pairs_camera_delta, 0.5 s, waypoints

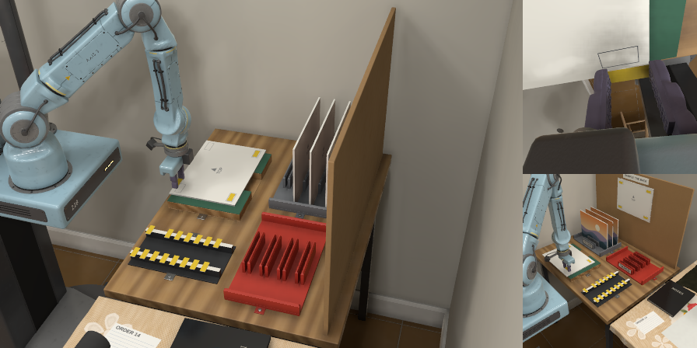R -234 7 1861, 4 80 60, -31 58 -76, 33. Base. Camera 1181, -4 -80 -60

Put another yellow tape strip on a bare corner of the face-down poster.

position x=+2 y=-2 z=+8 rotation rx=+0.4 ry=+0.1 rz=-0.2 grip=-3
